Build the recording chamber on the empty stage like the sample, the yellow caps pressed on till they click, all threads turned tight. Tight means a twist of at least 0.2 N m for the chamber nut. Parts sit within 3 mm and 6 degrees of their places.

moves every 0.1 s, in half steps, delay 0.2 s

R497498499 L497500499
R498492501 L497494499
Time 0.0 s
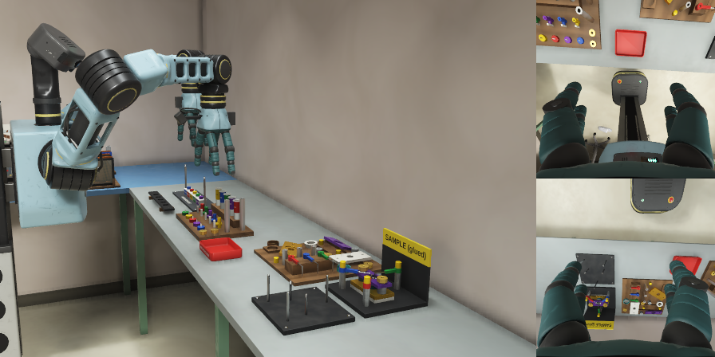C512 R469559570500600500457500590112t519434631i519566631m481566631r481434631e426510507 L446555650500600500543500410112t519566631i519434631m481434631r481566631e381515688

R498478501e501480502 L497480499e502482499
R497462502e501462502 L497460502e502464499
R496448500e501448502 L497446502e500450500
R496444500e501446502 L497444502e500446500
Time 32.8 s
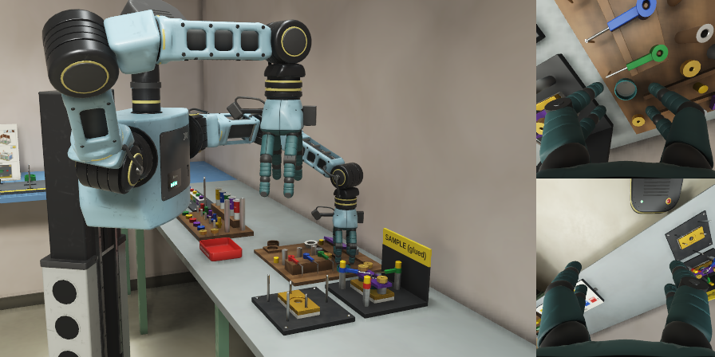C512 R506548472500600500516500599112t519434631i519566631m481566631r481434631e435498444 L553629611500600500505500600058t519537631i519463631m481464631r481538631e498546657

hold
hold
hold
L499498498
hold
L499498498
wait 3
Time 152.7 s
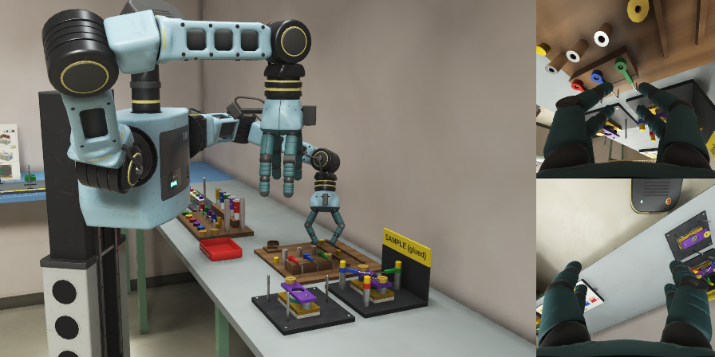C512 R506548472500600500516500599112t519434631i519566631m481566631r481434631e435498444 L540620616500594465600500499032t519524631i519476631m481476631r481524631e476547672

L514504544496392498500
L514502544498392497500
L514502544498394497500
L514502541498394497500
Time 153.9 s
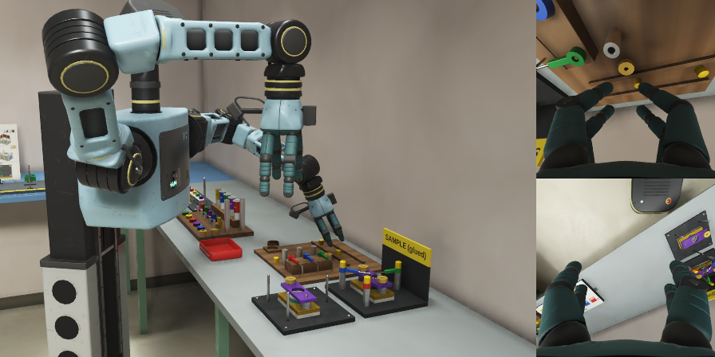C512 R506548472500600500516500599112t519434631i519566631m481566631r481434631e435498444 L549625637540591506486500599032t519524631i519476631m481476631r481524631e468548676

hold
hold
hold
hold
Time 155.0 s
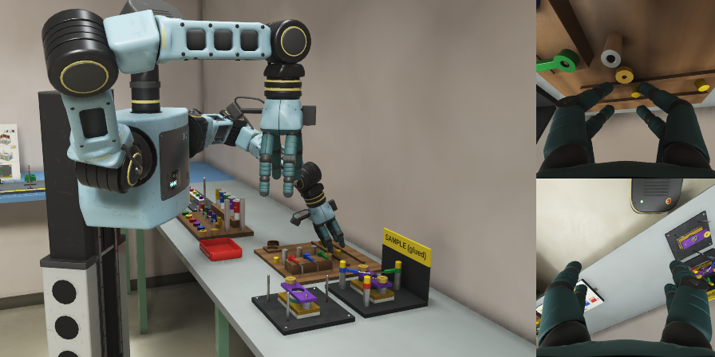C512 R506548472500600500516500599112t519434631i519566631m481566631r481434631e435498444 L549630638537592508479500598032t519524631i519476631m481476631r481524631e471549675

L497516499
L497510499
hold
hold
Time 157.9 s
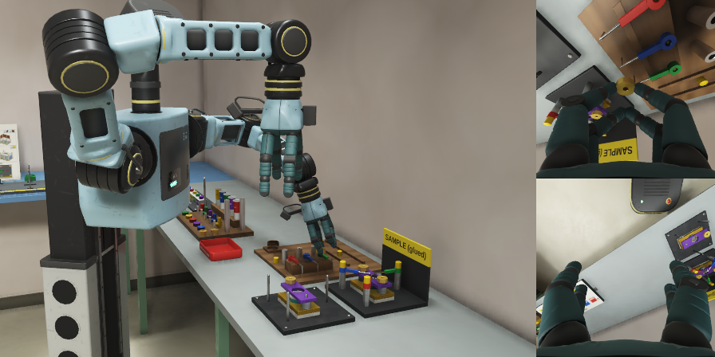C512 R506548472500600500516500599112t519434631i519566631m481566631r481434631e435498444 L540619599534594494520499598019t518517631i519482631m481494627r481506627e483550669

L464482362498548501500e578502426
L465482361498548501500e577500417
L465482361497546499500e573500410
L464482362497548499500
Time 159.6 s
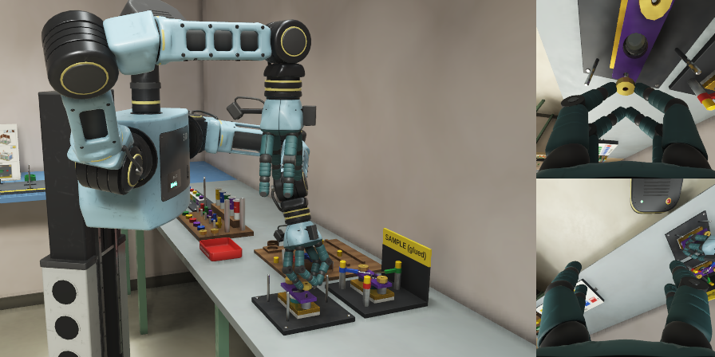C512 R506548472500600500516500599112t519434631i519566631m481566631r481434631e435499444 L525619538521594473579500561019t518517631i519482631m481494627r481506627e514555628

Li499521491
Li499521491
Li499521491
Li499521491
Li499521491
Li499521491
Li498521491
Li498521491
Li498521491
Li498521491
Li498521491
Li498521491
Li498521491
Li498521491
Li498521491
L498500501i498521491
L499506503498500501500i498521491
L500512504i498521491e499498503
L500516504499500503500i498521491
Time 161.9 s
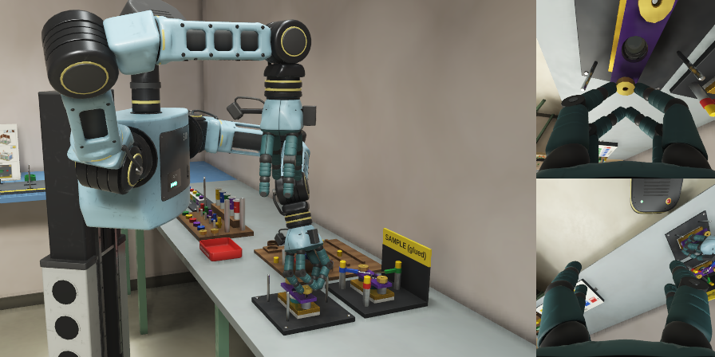C512 R506548472500600500516500599112t519434631i519566631m481566631r481434631e435499444 L525622538519594472579501561019t518517631i519482631m481494627r481506627e513555629

L498504501i498521491
Li498521491
Li498521491
Lt501488496i498521491
Li498521491
L498500501499508498500i498521491
L496500500499524498500i498521491
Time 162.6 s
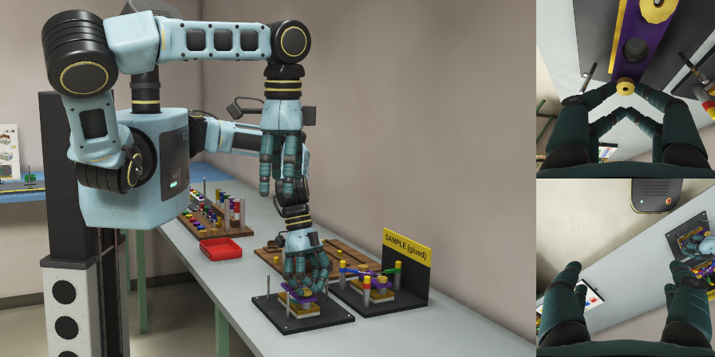C512 R506548472500600500516500599112t519434631i519566631m481566631r481434631e435499444 L525623538519594472579502561019t519517631i519482631m481494627r481506627e513556628

L493500500500556500500i498521491
L489500498500594500500i498521491
L486500500500626500500i498521491
L484500501500642500500i498521491
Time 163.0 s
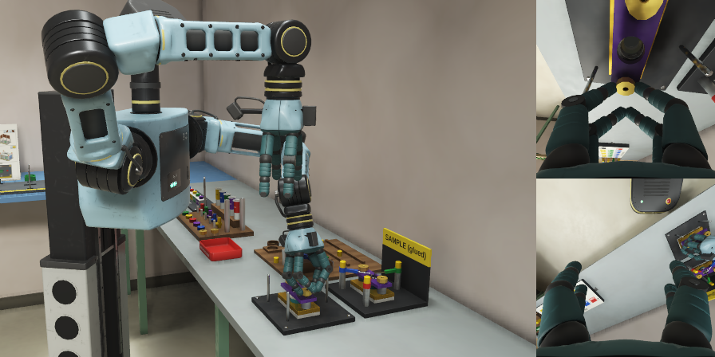C512 R506548472500600500516500599112t519434631i519566631m481566631r481434631e435499444 L524623538514594469589501545019t519518631i519482631m481494627r481506627e513555629

L483500504498648501500i498521491
L484500505498650501500i498521491
L485500510498652501500i498521491
L486500511498652501500i498521491
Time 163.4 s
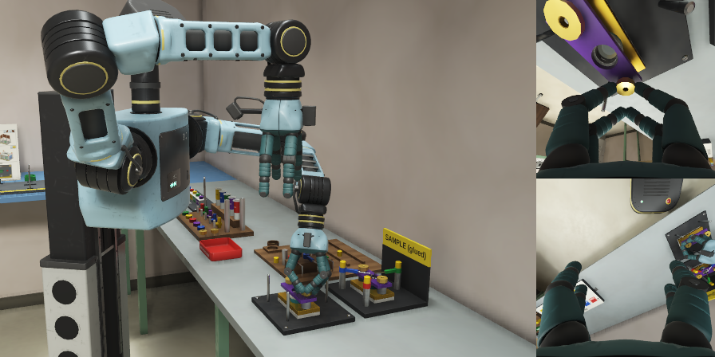C512 R506548472500600500516500599112t519434631i519566631m481566631r481434631e435499444 L521623537488594469595502468019t519518631i519482631m481494627r481506627e513555629

L488500515500652500500i498521491
L492500517500652500500i498521491
L495500518500650500500i498521491
L499500517500650500500i498521491
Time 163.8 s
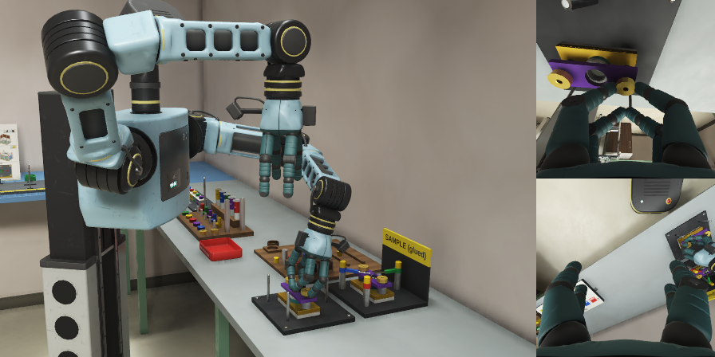C512 R506548472500600500516500599112t519434631i519566631m481566631r481434631e435498444 L519623540468594489536502407019t519518631i519482631m481494627r481506627e515557619

L502500518500650500500i498521491e501484431
L505500516500652500500i498521491e499480436
L509500513502652499500i498521491e498476449
L510502512502650499500i499521491
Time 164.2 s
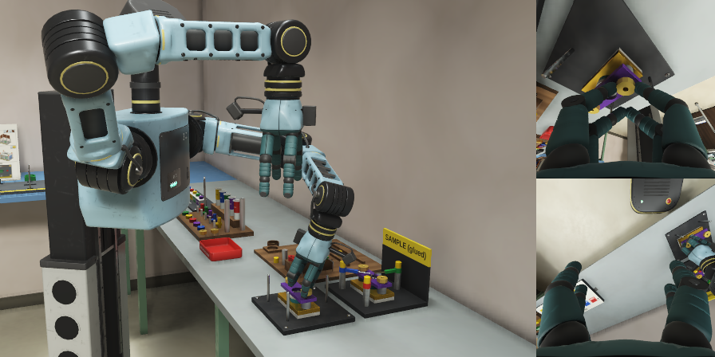C512 R506548472500600500516500599112t519434631i519566631m481566631r481434631e435498444 L519623543471594517453501412019t519518631i519482631m481494627r481506627e516556608

L513500509502650499500t499488496i499521491
L513500506500650500500i499521491
L514500503500652500500i499521491
L513502499500652500500
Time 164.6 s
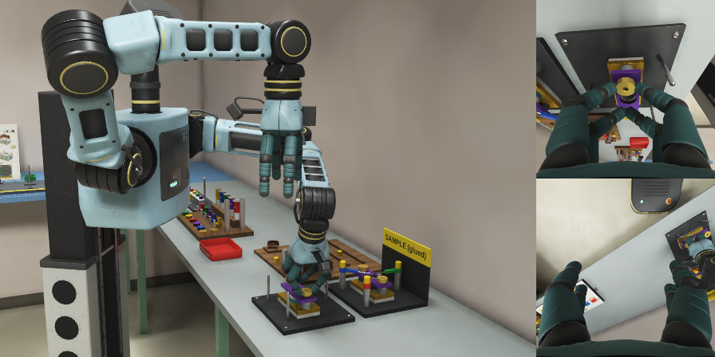C512 R506548472500600500516500599112t519434631i519566631m481566631r481434631e435498444 L522623545495594533402502479019t519518631i519482631m481494627r481506627e516552600

L512500497500650500500i499521491
L512500492502650499500i499521491
L509500492502638499500i499521491
L506500491502618499500i499521491
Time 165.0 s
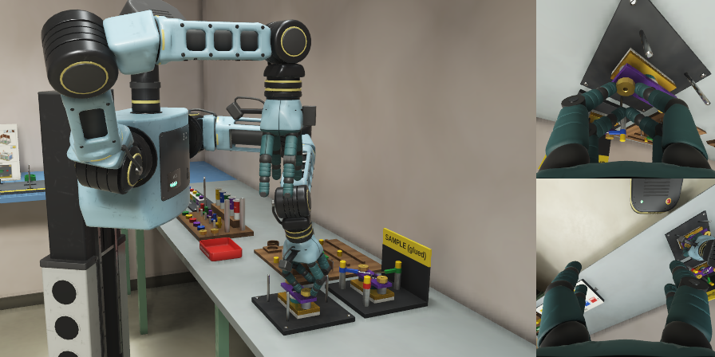C512 R506548472500600500516500599112t519434631i519566631m481566631r481434631e435498444 L525623544522594525421502562019t518518631i519482631m481494627r481506627e516547602

L503500493500584500500i499521491
L501500497500548500500i499521491
Li499521491
Li498521491
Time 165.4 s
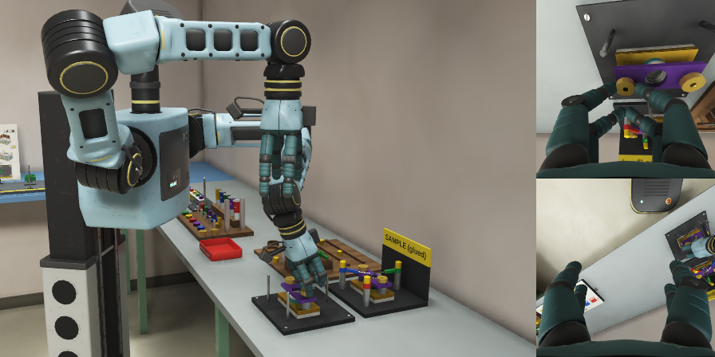C512 R506548472500600500516500599112t519434631i519566631m481566631r481434631e435498444 L526623542534594507474502597019t518518631i519482631m481494627r481506627e517543608

Li498521491
Li498521491
L499502503499498503500t500491497i499516494m500506498r500494498
L501504502498498516500t500497499i500506498m500502499r500498499
L504506502497488528500t500501500i500499500m500499500r500501500
L500500507495450525500t500503500i500497500m500497500r500503500
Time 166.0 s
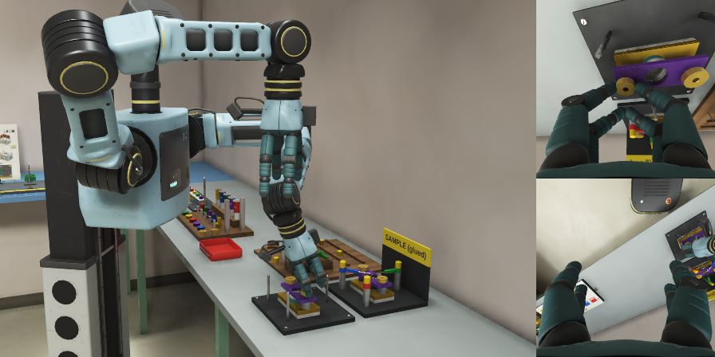C512 R506548472500600500516500599112t519434631i519566631m481566631r481434631e435498444 L526623542534594505479502598019t518518631i519482631m481494627r481506627e517542609

L496494512494406516500t500503500i500496500m500496500r500504500
L489484512497372507500m500497500r500503500
L486478511498358501500i500499500
L482478509500354500500t500499500m500494501r500505501
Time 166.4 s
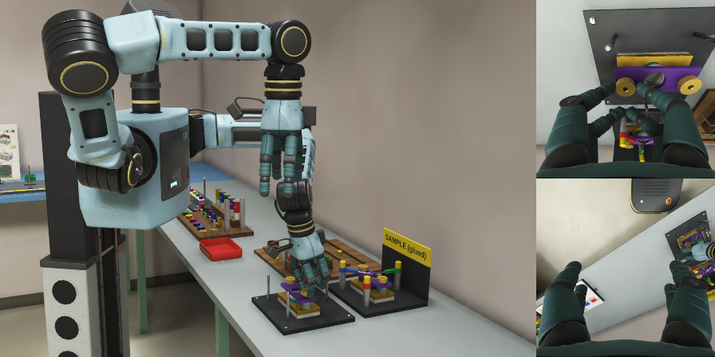C512 R506548472500600500516500599112t519434631i519566631m481566631r481434631e435498444 L526624543520598509457501590025t518521631i519479631m481492627r481509627e517544610

L481482507500354500500t500499500m500492503r500507503e500506486
L482490505500354500500t501500500m500491503r500508503
L484494501500354500500t500501500m500493503r500507503
L484498498500352500500m500495502r500505502
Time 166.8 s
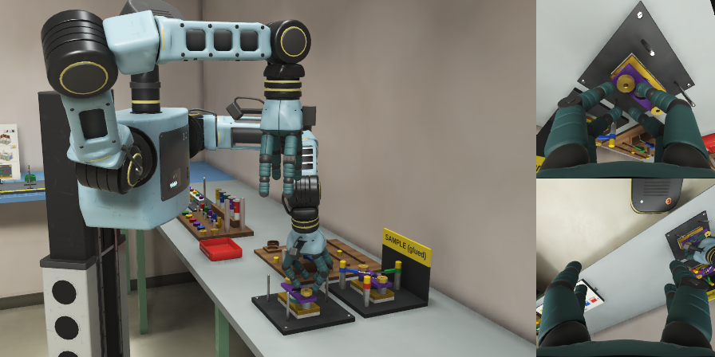C512 R506548472500600500516500599112t519434631i519566631m481566631r481434631e435498444 L523620545506598519404500529027t518521631i519478631m481487628r481513628e517546608

L485498495500352500500r500504501
L486500493500352500500m500498500
L489500490500354500500
L491500489500354500500m500499500
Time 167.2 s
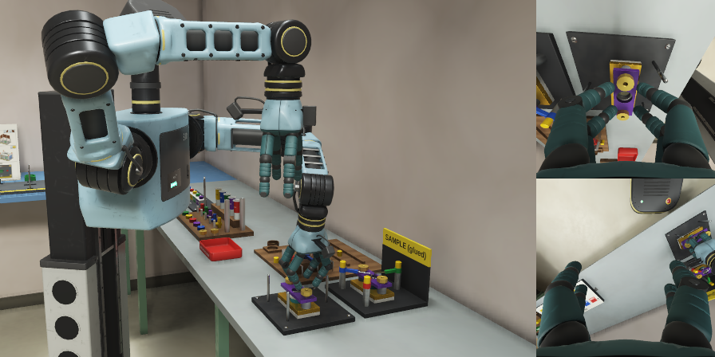C512 R506548472500600500516500599112t519434631i519566631m481566631r481434631e435499444 L521620544490598517415500447027t518522631i519478631m481480631r481520631e517548609

L494498487498354501500e498504534
L497498488498354501500e498500537
L501498487498354501500e497494540
L505500490500352500500
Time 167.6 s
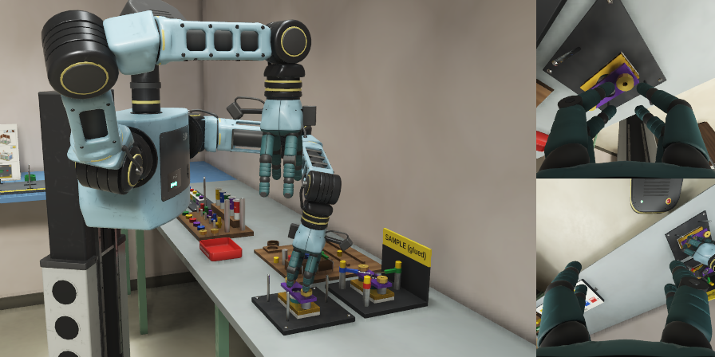C512 R506548472500600500516500599112t519434631i519566631m481566631r481434631e435498444 L519620542480598504483500401028t518522631i519478631m481479631r481521631e517550614

L507498488500352500500
L508498490498352501500
L510498494498354501500
L512500497498354501500
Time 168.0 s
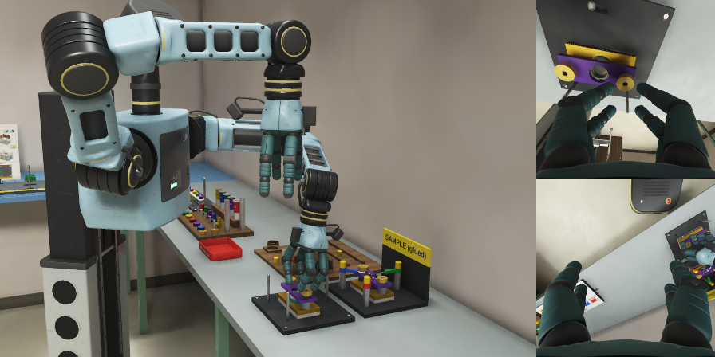C512 R506548472500600500516500599112t519434631i519566631m481566631r481434631e435499444 L520620539485598487563500422028t518522631i519478631m481479631r481522631e516549620

L513502499498354501500
L514508500498352501500
L514516503498352501500
L514520507498352501500
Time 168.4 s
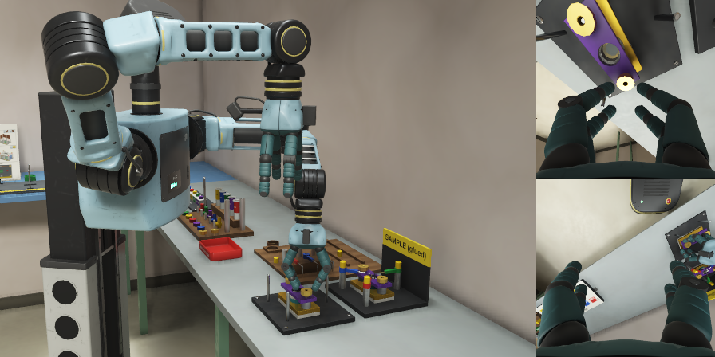C512 R506548472500600500516500599112t519434631i519566631m481566631r481434631e435499444 L522620538500598479600499495028t518522631i519478631m481479631r481522631e515547623

L513520509500356500500e504512469
L511514510500374500500e503510472
L506510510500398500500e503508475
L503506508499436498500
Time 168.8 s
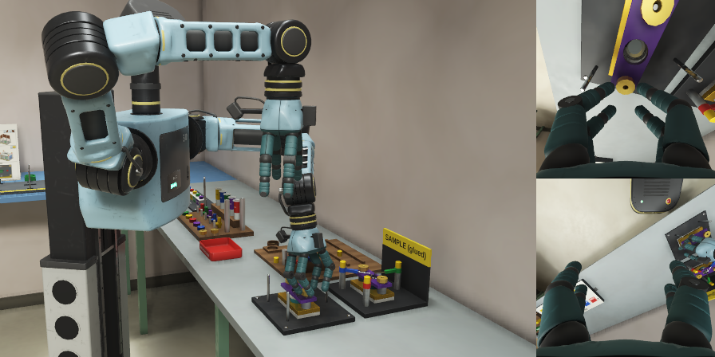C512 R506548472500600500516500599112t519434631i519566631m481566631r481434631e435499444 L525623538515598486570500572028t518522631i519478631m481479631r481522631e516549620

L500502504499468498500
L499498503
hold
hold
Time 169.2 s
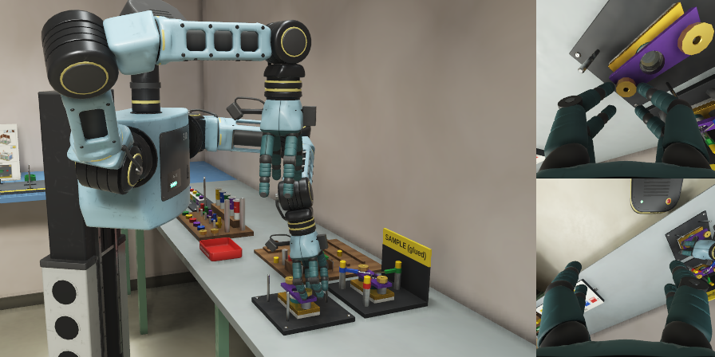C512 R506548472500600500516500599112t519434631i519566631m481566631r481434631e435499444 L527624540520598494531500595028t518522631i519478631m481479631r481522631e516550617

hold
Lt500495500i500505500m500505500r500495500
hold
L498500504500502500500i500505500m500505500r500495500
L497500502500510500500t500493498i500510497m500510497r500490497
L495500496500550500500t500478490i500533482m500531483r500469483
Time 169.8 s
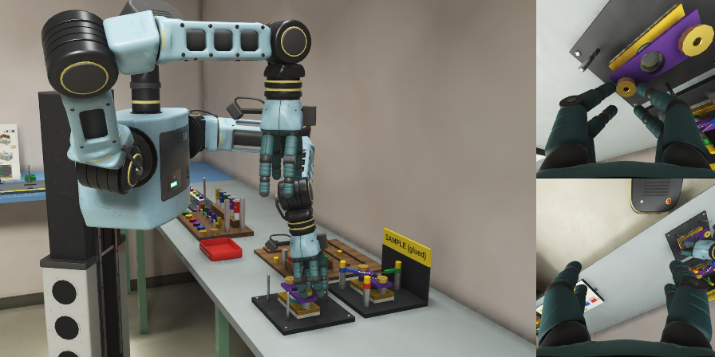C512 R506548472500600500516500599112t519434631i519566631m481566631r481434631e435499444 L527624540520598494530500595023t518520631i519481631m481481631r481519631e516550617

L492500491500594500500t500467479i500547463m500544465r500456465
L488498489500630500500i500547463m500537469r500464469
L484498489500644500500t500469482i500545467m500531475r500469476e497492518
L480498491500648500500t500470484i500544468m500530477r500470478e498494516
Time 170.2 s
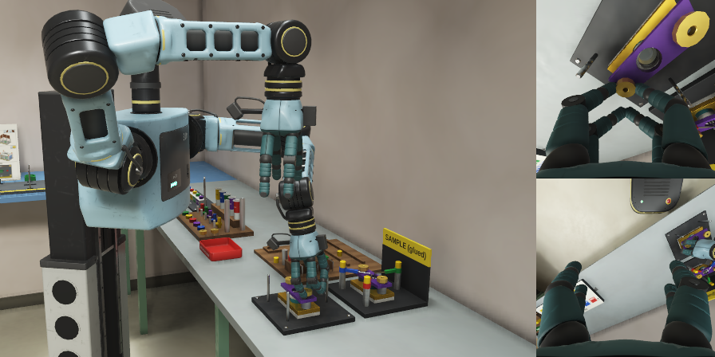C512 R506548472500600500516500599112t519434631i519566631m481566631r481434631e435499444 L526624539518598490551500586018t518517630i519483631m481495626r481505626e516550619

L479498497500648500500t500470483i500545466m500531475r500470476e499498506
L477498501499648498500i500545467m500531476e499504503
L479498504499648498500e501504497
L479498509499648498500t501470484i500544468m500530477r500471477
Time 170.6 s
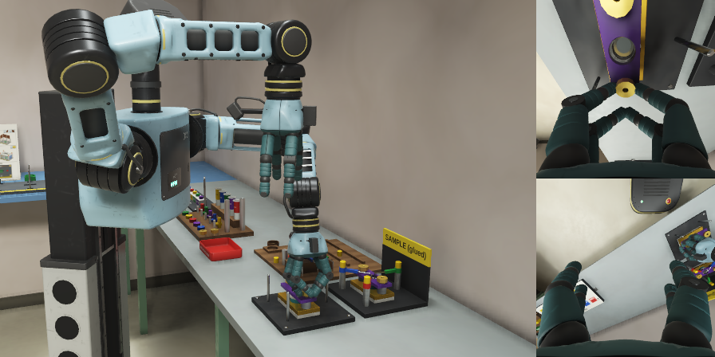C512 R506548472500600500516500599112t519434631i519566631m481566631r481434631e435498443 L523625537504598480598500520018t518517630i519483631m481495626r481505626e516549621

L481496512500648500500
L484498515500648500500
L489498519500648500500t500471485i500543470m500529478r500471479
L492498522499648498500r500472479
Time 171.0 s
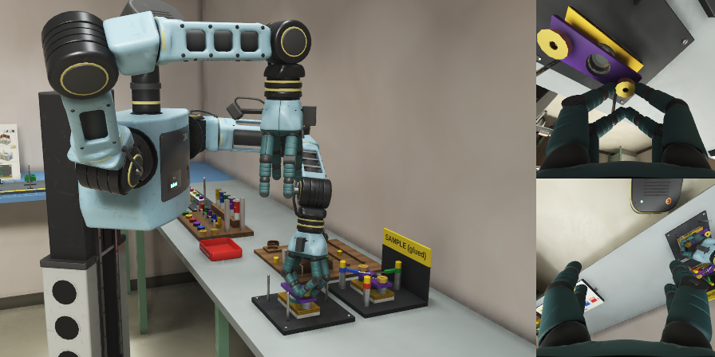C512 R506548472500600500516500599112t519434631i519566631m481566631r481434631e435499444 L520625538488598484580500440018t519517630i519483631m481495626r481505626e516550620

L495498522499648498500t499472485i500543471m500528479
L500498522499648498500i500542471
L504498521500648500500t499472486i500542472m500527480r500473480
L507498519500648500500e501486461
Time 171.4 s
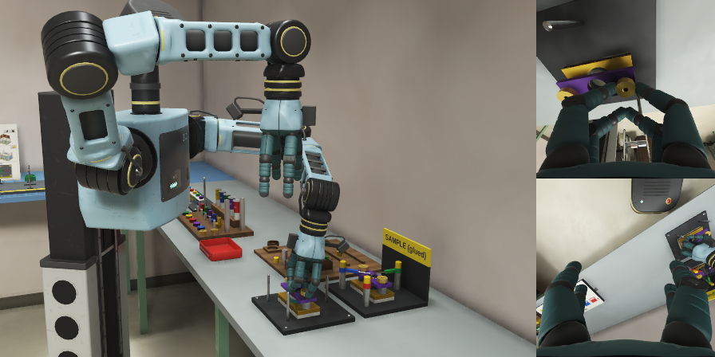C512 R506548471500600500516500599112t519434631i519566631m481566631r481434631e435499444 L518625541479598498507500400018t519517630i519483631m481495626r481505626e516551615

L511498517500648500500
L514498515499648498500
L516498511499648498500
L518498505500648500500t501473486i500541473m500526481r500474481
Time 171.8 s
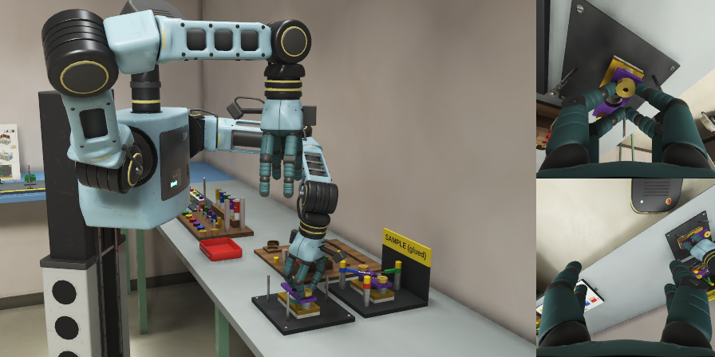C512 R506548472500600500516500599112t519434631i519566631m481566631r481434631e435498443 L519625544485598515430500429018t518517630i519483631m481495626r481505626e517550609

L518498503500648500500
L518498498500648500500
L517498494500648500500
L514498489500648500500
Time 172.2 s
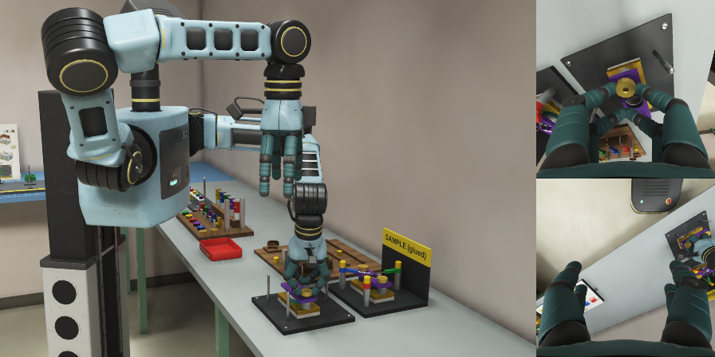C512 R506548472500600500516500599112t519434631i519566631m481566631r481434631e435498443 L523625546501598521400500506018t519517630i519483631m481495626r481505626e517547607

L510498486500644500500
L506498487500626500500
L502498489500602500500
L500496493500564500500
